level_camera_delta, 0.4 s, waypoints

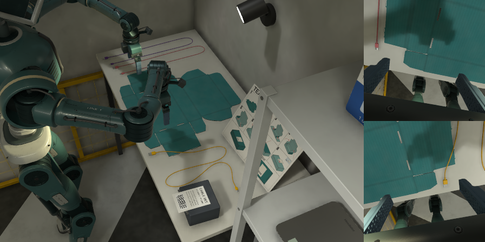R -80 1084 1052, 1 100 1, 39 1 -92, 110. L -204 1086 1345, 1 100 1, 39 1 -92, 110. Base. Camera 2072, 0 73 68, 100 0 0

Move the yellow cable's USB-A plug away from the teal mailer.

R495517490500503500488 L509509513500500500485 B500500500
